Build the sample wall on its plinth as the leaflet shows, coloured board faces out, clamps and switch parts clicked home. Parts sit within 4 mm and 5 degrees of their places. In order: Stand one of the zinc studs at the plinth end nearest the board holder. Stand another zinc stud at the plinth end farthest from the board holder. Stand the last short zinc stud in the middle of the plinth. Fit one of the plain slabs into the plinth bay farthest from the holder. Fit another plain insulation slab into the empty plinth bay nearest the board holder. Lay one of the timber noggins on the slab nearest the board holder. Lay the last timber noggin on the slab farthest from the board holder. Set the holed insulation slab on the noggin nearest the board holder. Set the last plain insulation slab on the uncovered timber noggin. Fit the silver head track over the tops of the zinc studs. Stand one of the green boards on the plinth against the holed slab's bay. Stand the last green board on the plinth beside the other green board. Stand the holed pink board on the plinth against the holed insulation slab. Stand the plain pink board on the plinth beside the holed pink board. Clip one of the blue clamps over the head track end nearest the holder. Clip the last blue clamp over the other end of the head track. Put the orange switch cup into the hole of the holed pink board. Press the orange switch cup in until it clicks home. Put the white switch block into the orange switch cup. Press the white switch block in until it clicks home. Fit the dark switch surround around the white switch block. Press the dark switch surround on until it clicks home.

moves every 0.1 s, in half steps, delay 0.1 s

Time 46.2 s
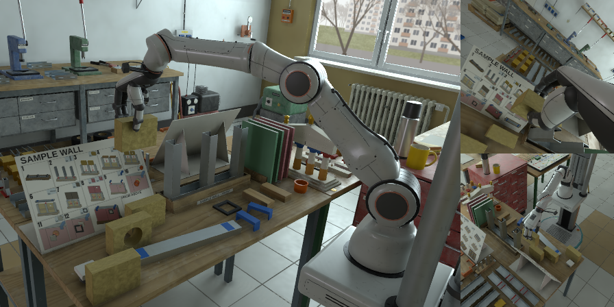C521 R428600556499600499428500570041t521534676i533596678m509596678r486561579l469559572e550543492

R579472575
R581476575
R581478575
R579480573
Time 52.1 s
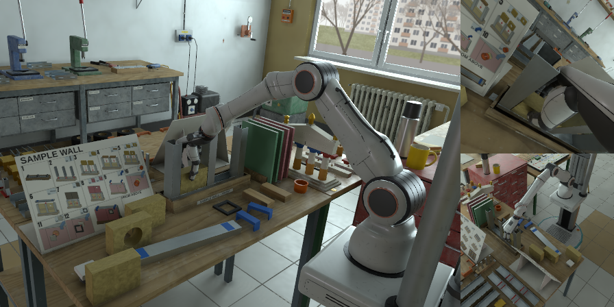C521 R470662597500600501429500571041t521534676i533596678m509596678r486561579l469559572e560547512

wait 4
R502498498t500507499i500496499m500496499
Rt500499500i500499500m500499500
Ri500501500m500501500
Rt500499500i500502500m500502500
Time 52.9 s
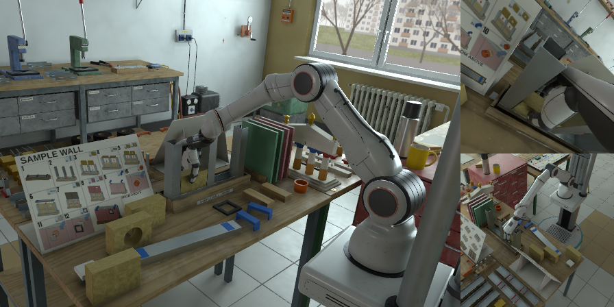C521 R470664597500600501429499571042t521533676i534597678m509597678r486561579l469559572e560548513

Rt500499500i500503500m500503500
Rt500498500i500503500m500503500
Rt500492500i500509500m500509500r500498505l501498505
Rt500493500l500498504
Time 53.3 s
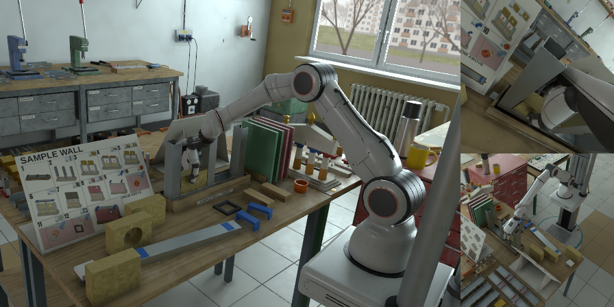C521 R470664597500600501429499571047t521531676i534600678m509600678r486561579l469559572e560548513

Rt500495500i500506500r500497510l501497508
Rr500499506l500499505
Rr500500505
Rr500500503l500500502
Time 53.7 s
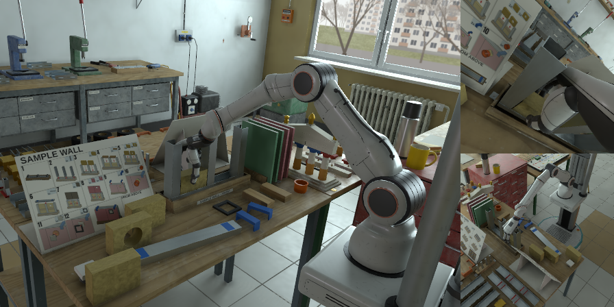C521 R470664597500600501429499571062t521525676i534608678m509608678r486558588l469556579e560548513

Rr500500503l501500502
Rl501500502
Rr500499502l501500502
Rl500500502
Rr500499502
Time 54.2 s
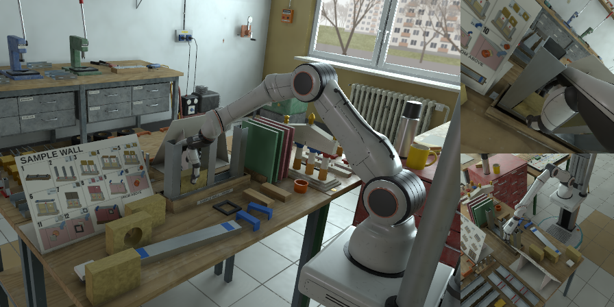C521 R470664597500600501429499571062t521524676i534608678m509608678r486558593l470556583e560548513

R502480500l500499501
R502446500l501499501
R502414500
R502396500498500500500
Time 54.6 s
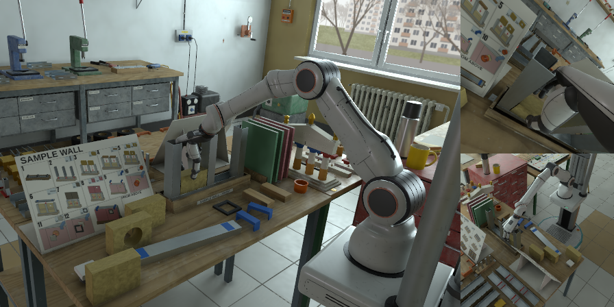C521 R470656597500600501429499571062t521524676i534608678m509608678r486557594l470555585e561545511

R502390500
R502388500
R502388498
R499388496
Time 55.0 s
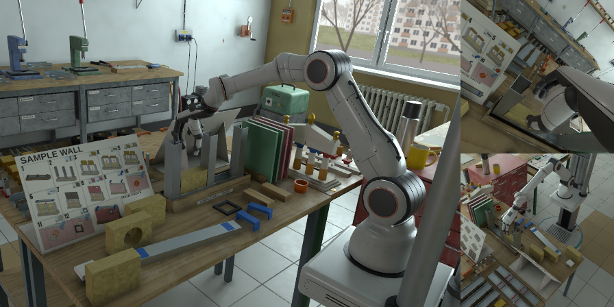C521 R470632597499600501429499571062t521524676i534608678m509608678r486557594l470555585e566538507

R493402477
R482424445
R472454416
R465480401500502498500
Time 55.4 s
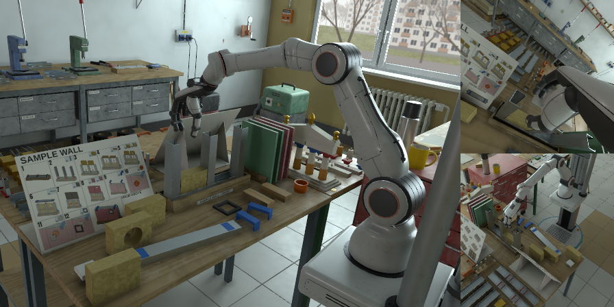C521 R467613589499600500429499571062t521524676i534608678m509608678r486557594l470555585e569533501

R463500395
R465510395
R465516395498502500500
R466518397
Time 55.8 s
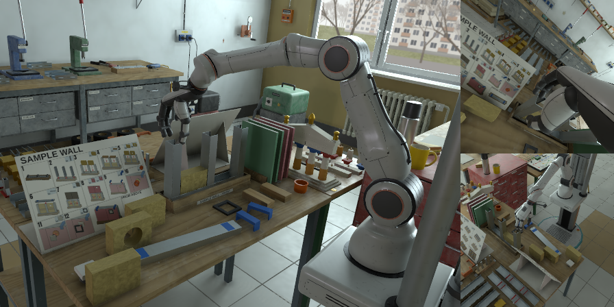C521 R459614567500600501430500572062t521524676i534608678m509608678r486557594l470555585e570528490

R466522399498502500500
R466524399
R466524399
R468524398498502500500
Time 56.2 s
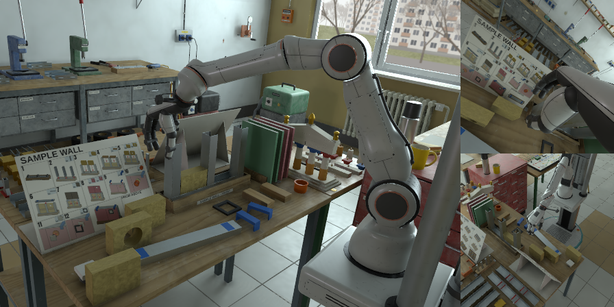C521 R451619544500600500432500573062t521524676i534608678m509608678r486557594l470555585e569526482

R469528400
R469528400
R471528400498502498500
R470528398
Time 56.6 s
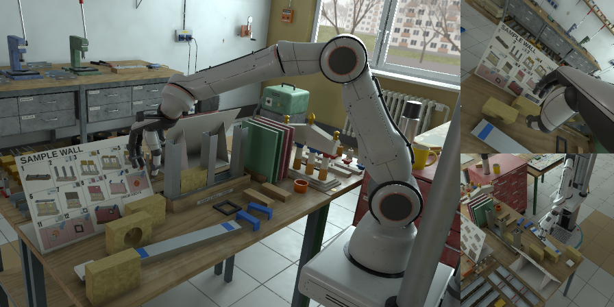C521 R444625522500600500433500574062t521524676i534608678m509608678r486557594l470555585e566526476

R472532400500502500500
R475532401
R476534399
R479536402498500500500
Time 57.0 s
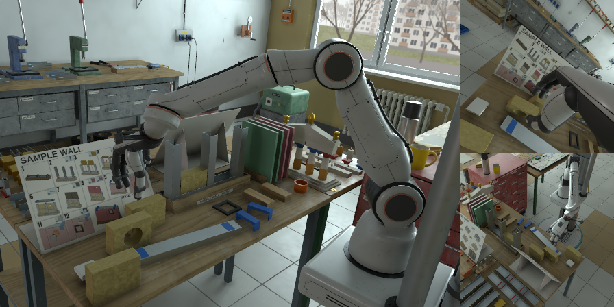C521 R438633499500600500434500575062t521524676i534608678m509608678r486557594l470555585e560529469

R481540400
R487544402
R492550404
R495550407
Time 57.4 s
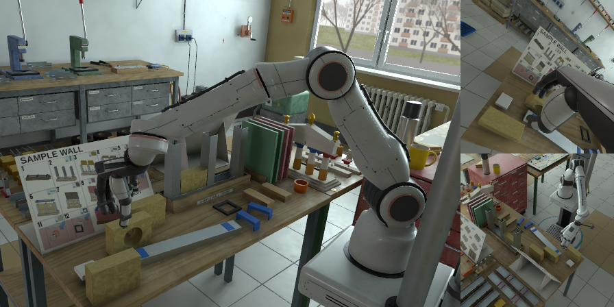C521 R434643477500600500434500575062t521524676i534608678m509608678r486557594l470555585e554533461

R497550417
R500546431
R501532455
R502514481
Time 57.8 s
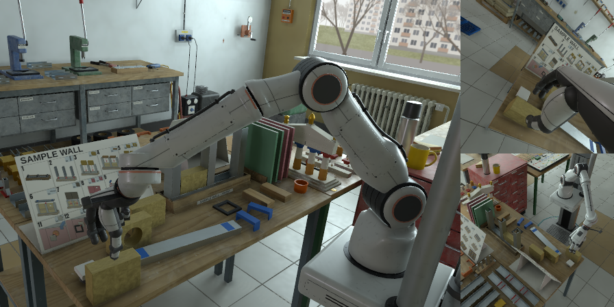C521 R433654460500600500434500575062t521524676i534608678m509608678r486557594l470555585e549538454

hold
hold
hold
hold
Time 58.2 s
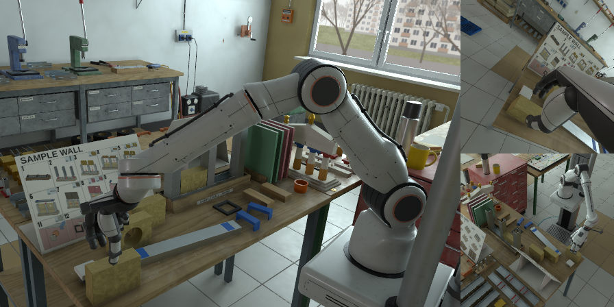C521 R433655459500600499434501575062t521524676i534608678m509608678r486557594l470555585e548539453

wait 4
R502516502500502500500
R501536504500504502500
R500546502
R502544500
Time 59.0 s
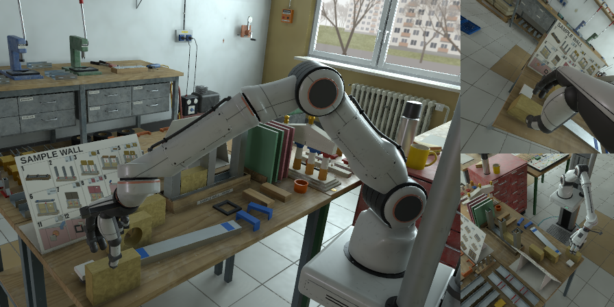C521 R433659459500600499435500576062t521524676i534608678m509608678r486557594l470555585e546540453

R504540499
R504532501
R502516502
hold
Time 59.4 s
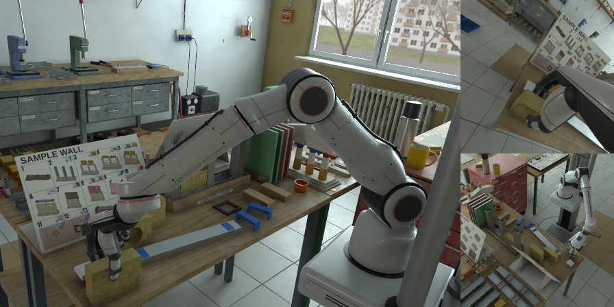C521 R433668459500600499436500576062t521524676i534608678m509608678r486557594l470555585e543544452

hold
hold
Rt500505501i500495500m500494500
hold
Rt500505500i500495500m500494500
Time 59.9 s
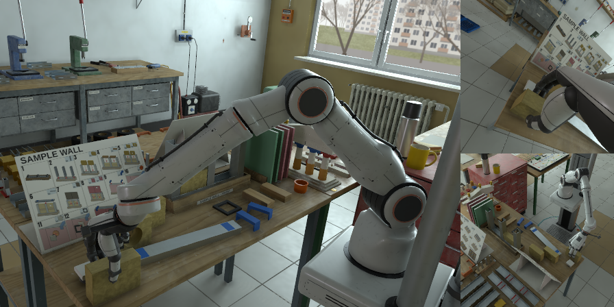C521 R433669459499600499436500576060t521525676i534607678m509607678r486557594l470555585e542545452

Rt500505500i500494500m500494500
Rt500505500m500494500
Rt500504500i500494500m500494500
Rt500505500i500494500m500499500
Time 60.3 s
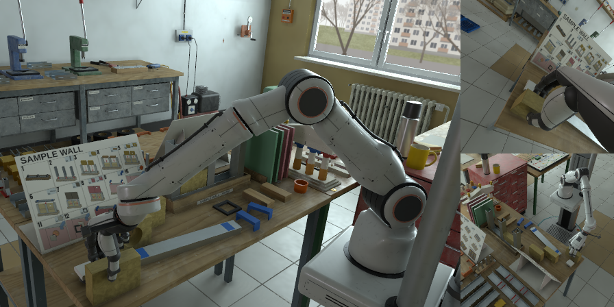C521 R433669459499600499436500576045t521532677i534599678m509598678r486557594l470555585e542545452

Rt500500499i500494500
Rt500505499i500499499m500497499r500500499
Rt501511498i499497499m500494498r500500496l500501497
Rt502518496i499495498m500492497l501500496
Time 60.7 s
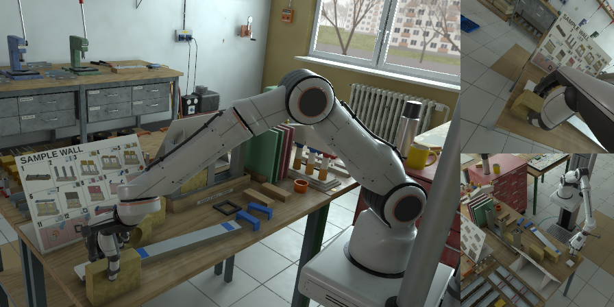C521 R433669459499600499436500576044t521531677i534595679m509597678r486557594l470555585e542545452

Ri499493498r500500496l501501496
R502484502i499492498m500492497r500500496l501501496
R505462503t501515497r500500496
R513440514r500500496l500501497
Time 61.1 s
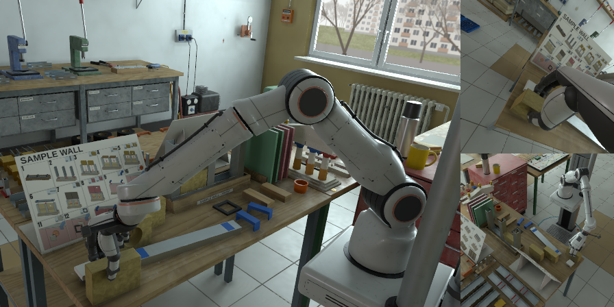C521 R433668460500600499436500576041t522534676i534596678m509596678r486557589l470556580e543544452

R526426533r499501496l500501497
R536424554
R545430568r500501496l500501497
R551438575500498498500
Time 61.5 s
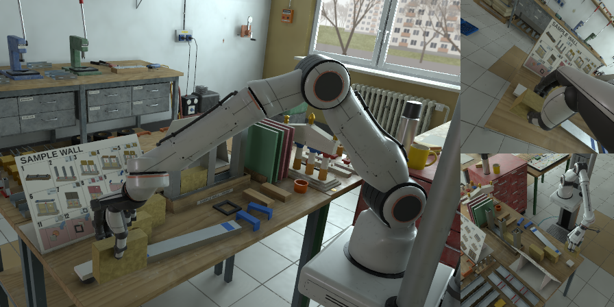C521 R437654466499600499435500576041t522534676i534596678m509596678r486558584l470558576e551535456

R551444575r500501497l500501497
R552448579
R550450581r499502498
R549452584502498500500
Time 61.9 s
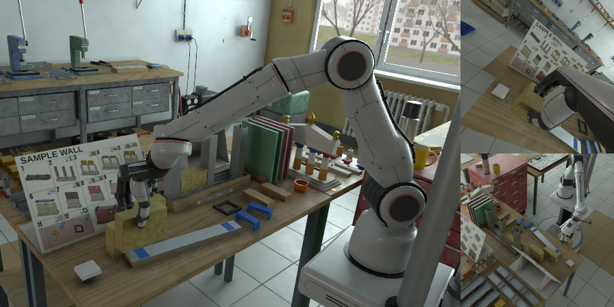C521 R448641483499600499435500576041t522534676i534596678m509596678r486559581l469559573e564526463

R545454587
R543456587
R542456589
R540458590502498498500
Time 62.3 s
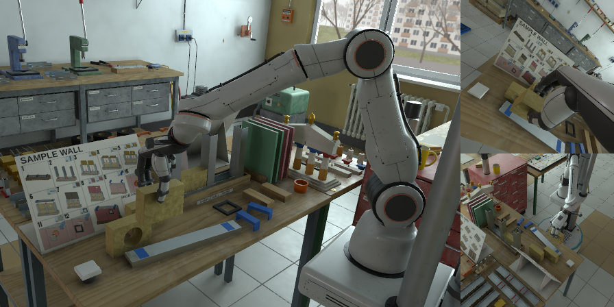C521 R457632502499600499434500575041t522534676i534596678m509596678r486560580l469559572e575521468

R540458592
R538460590
R538460590
R538462590500500500500
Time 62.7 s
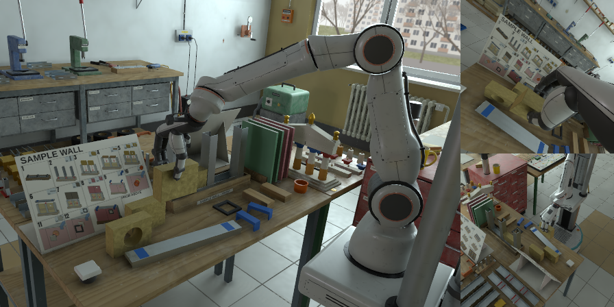C521 R465623522500600499433500574041t522534676i534596678m509596678r486560580l469559572e582519471

R538460592500498500500
R536458594
R536462593
R536464593
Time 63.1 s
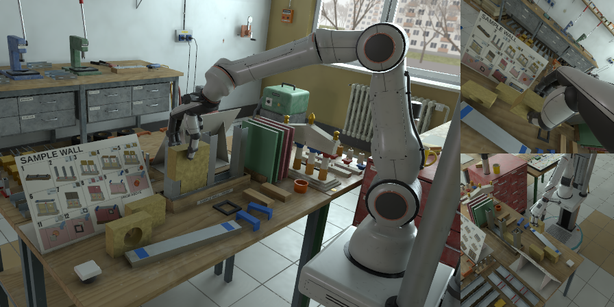C521 R473614543499600499432501573041t522534676i534596678m509596678r486560580l469559572e586518475

R534462593502498500500
R534462593
R535464595
R534464593
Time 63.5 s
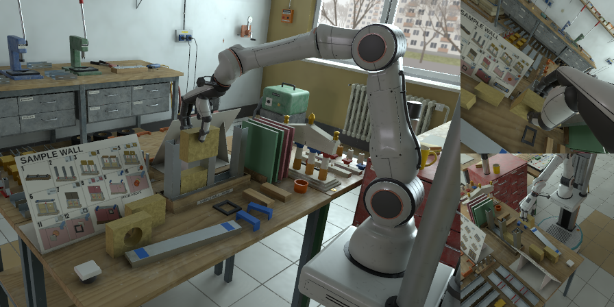C521 R479607564500600499431501572041t522534676i534596678m509596678r486560580l469559572e585519481

R534464593502498502500
R534466593
R536466594
R535468595502500500500
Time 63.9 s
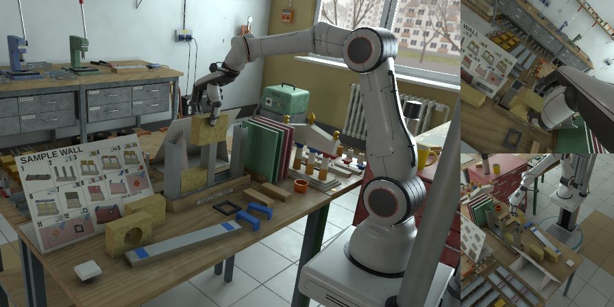C521 R486599585499600499430500572041t522534676i534596678m509596678r486560580l469559572e584522490

R535472597
R535476597502498500500
R535478597
R535486595
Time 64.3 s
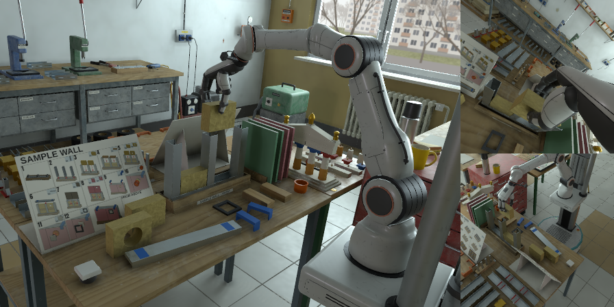C521 R494594606500600499429501571041t522534676i534596678m509596678r486560580l469559572e581528502

R534498593
R528516574
R518532547
R509532523
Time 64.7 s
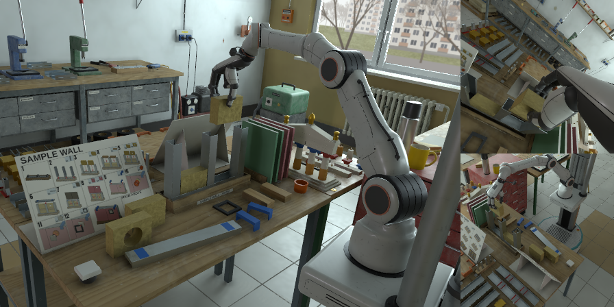C521 R500594626500600499429501570041t522534676i534596678m509596678r486560580l469559572e578539517

R501514506
hold
hold
hold
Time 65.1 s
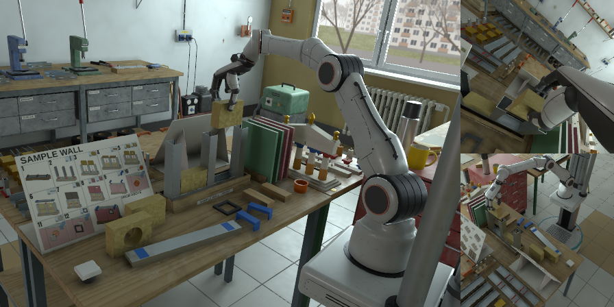C521 R501598630500600500429500571041t522534676i534596678m509596678r486560580l469559572e578541519

hold
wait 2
R501498494
hold
hold
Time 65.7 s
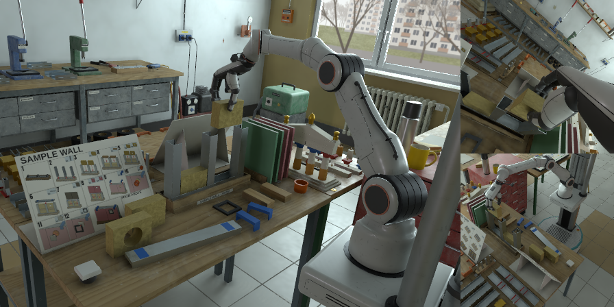C521 R501598629500600500429500571041t522534676i534596678m509596678r486560580l469559572e578541518

hold
R504506501495498505500t500515497r500502499
R509514504491498508500
R509518506491500508500
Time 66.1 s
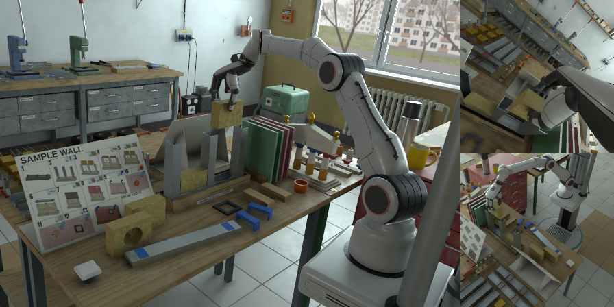C521 R501599629498600499429500570041t522534676i534596678m509596678r486560580l469559572e578541519

R507514503495500507500
R504510499
R504508499
R507504503
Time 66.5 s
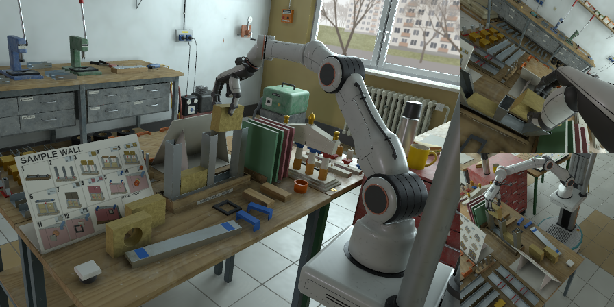C521 R502603630494600494429500570041t521534676i534596678m509596678r486561579l469559572e580542521

R509502506
R504504501503502497500
R496512493507500494500
R491522486507500492500
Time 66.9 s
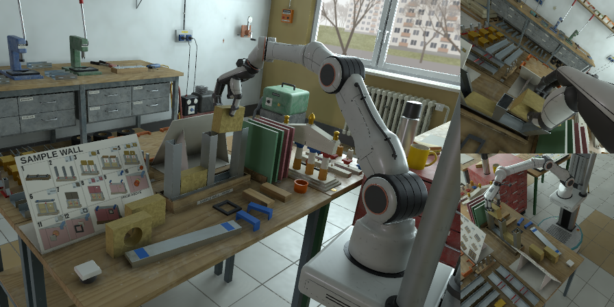C521 R503604631494600495429499570041t521534676i534596678m509596678r486561579l469559572e580542521

R491532488507500492500
R492544491505500495500
R496556493503500497500
R499572496
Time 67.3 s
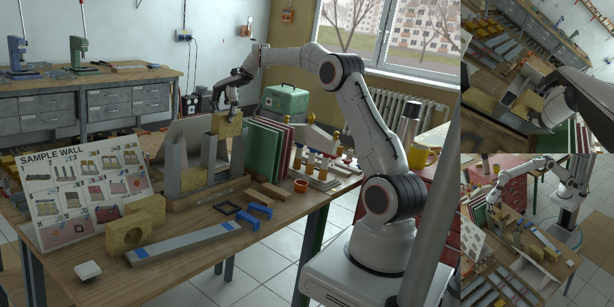C521 R501612629499600500429500570041t521534676i534596678m509596678r486561579l469559572e578541519

R502578498
R502582498
R502582498
R502582498
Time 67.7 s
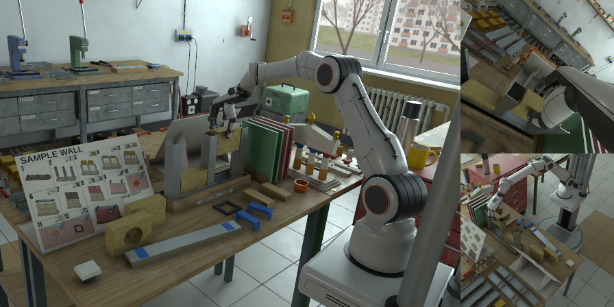C521 R501629629500600500429500570041t521534676i534596678m509596678r486561579l469559572e577543520

R502580498
R502570498
R502554498
R502542498
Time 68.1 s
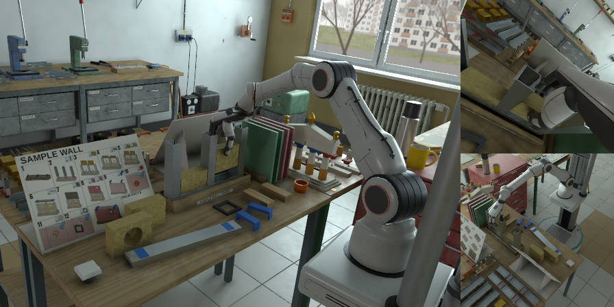C521 R501647629500600500429500570041t521534676i534596678m509596678r486561579l469559572e575547524

R502528498
R502514498
hold
hold
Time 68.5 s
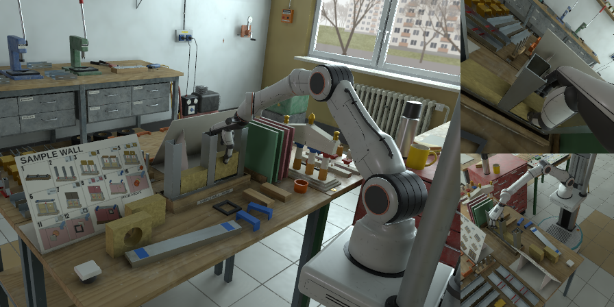C521 R501654629500600500429500570041t521534676i534596678m509596678r486561579l469559572e574550525

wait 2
R500504500
R500510502502502500500
R502516500
R502514498
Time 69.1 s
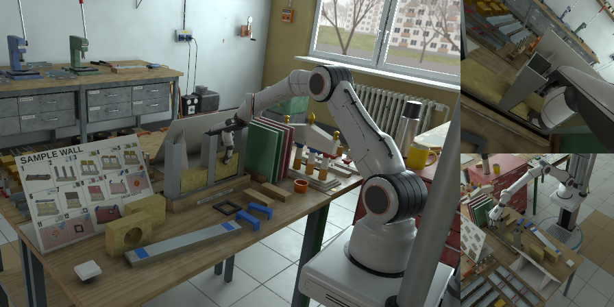C521 R501656630500600501430500571041t521534676i534596678m509596678r486561579l469559572e574550526

R502518498
R502522498
R502524498
R500522498500500502500
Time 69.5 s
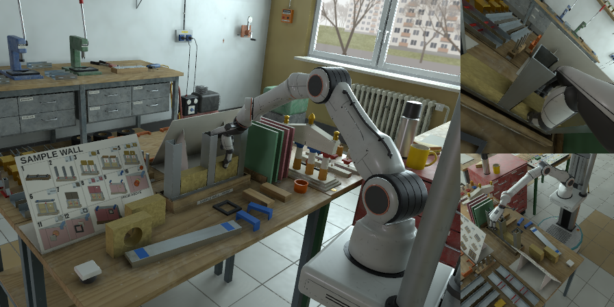C521 R502660630500600501430499571041t521534676i534596678m509596678r486561579l469559572e574552527

R500512500
hold
hold
hold
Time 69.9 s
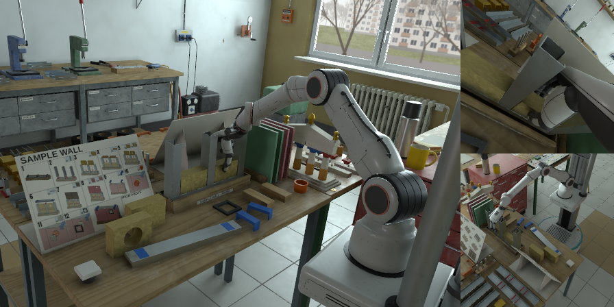C521 R501664630499600501430499571042t521533677i534596678m509596678r486561579l469559572e573553528

hold
Rt501508499i500496499m500496499
Rt501500500i500499500m500499500
Rt500499500i500501500m500501500
Rt500499500i500502500m500502500
Rt500499500i500503500m500503500
Rt500498500i500503500m500503500
R502498498t500492500i500509500m500509500r500498505l501498504
Rt500493500i500509500m500509500l500498505
Rr500497510l501498508
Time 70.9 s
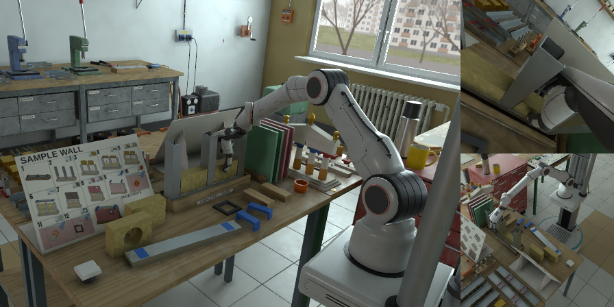C521 R501664630499600501430499571051t521529677i534601678m509602678r486561580l469559573e573553527

Rt500499500r500499506l501499506
Rr500500505l500500504
Rr500500503l500500502
Rr500500503l500500503
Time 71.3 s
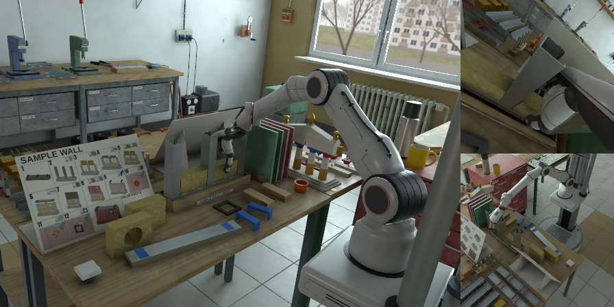C521 R501664630499600501430499571063t521524677i534608678m509608678r486559589l469556581e573553527

hold
Rr500499502
Rl501499501
Rr500499501
R502478498
R502442498
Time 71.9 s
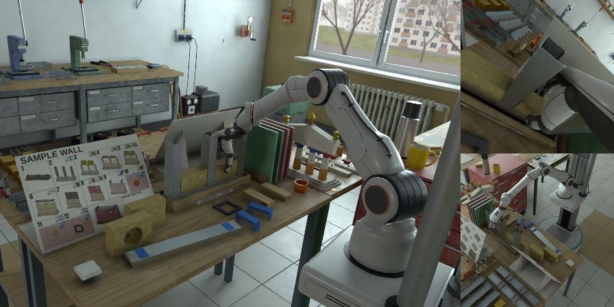C521 R501664630499600501430499571063t521525677i534608678m509608678r486557593l470555585e573553527

R500410498
R500394498
R502390498
R502388500
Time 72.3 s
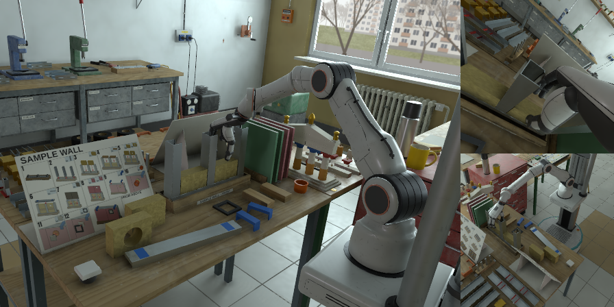C521 R501647630499600501430498571063t521525677i534608678m509609678r486557594l470555585e576547523

R503388497498502498500
R511396494498504498500
R531412483497512497500
R559442469497526495500
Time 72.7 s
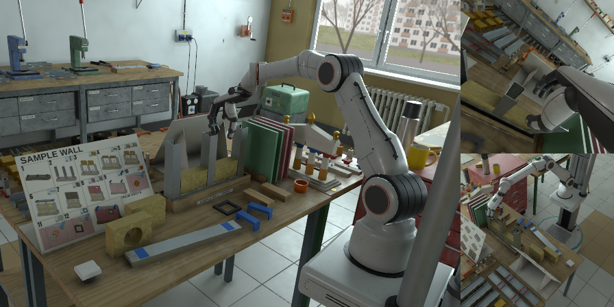C521 R502623629499600501431499572063t521525677i534608678m509609678r486557594l470555585e578540518

R578468461496536493500
R585480457498538492500
R590490460499538494500
R591504466497536495500
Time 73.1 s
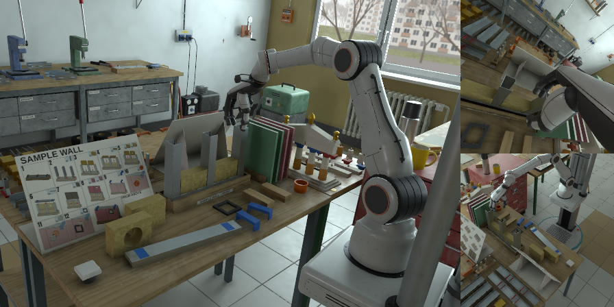C521 R518614622503600499450502587063t521525677i534608678m509609678r486557594l470555585e585529506

R594516472495538495500
R593526478493538497500
R589536485491536498500
R584546490491538498500
